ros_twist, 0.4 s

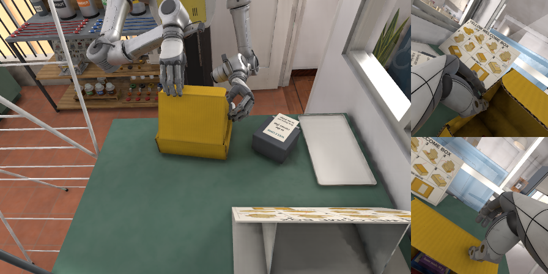R 677 40 223, 33 2 -94, 94 -8 33, 50, tips 13 18 133, 25 85 135, 6 85 136, -12 85 131. L 696 195 123, 77 -56 -32, -62 -78 -11, 5, tips 16 -36 134, 25 -58 134, 6 -55 135, -11 -62 130. Base. Camera 1301 173 690, -66 -7 -75, -3 100 -7

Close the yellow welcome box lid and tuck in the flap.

right_twist: {linear: {x: -0.039, y: 0.004, z: -0.032}, angular: {x: 0.01, y: 0.03, z: -0.02}}
right_gripper: {position: 0.053}
right_thumb: {thumb_x: -0.002, thumb_y: -0.004, thumb_z: 0.000}
right_index: {index_x: 0.000, index_y: 0.000, index_z: 0.000}
right_middle: {middle_x: 0.000, middle_y: 0.000, middle_z: 0.000}
right_ring: {ring_x: 0.000, ring_y: 0.000, ring_z: 0.000}
left_twist: {linear: {x: -0.075, y: 0.045, z: 0.011}, angular: {x: 0.00, y: 0.00, z: 0.00}}
left_gripper: {position: 0.030}
left_thumb: {thumb_x: -0.006, thumb_y: 0.032, thumb_z: -0.001}
left_index: {index_x: 0.000, index_y: -0.038, index_z: 0.003}
left_middle: {middle_x: 0.000, middle_y: -0.040, middle_z: -0.001}
left_ring: {ring_x: 0.000, ring_y: -0.030, ring_z: 0.002}
cmd_vel: {linear: {x: 0.000, y: 0.000}, angular: {z: 0.000}}
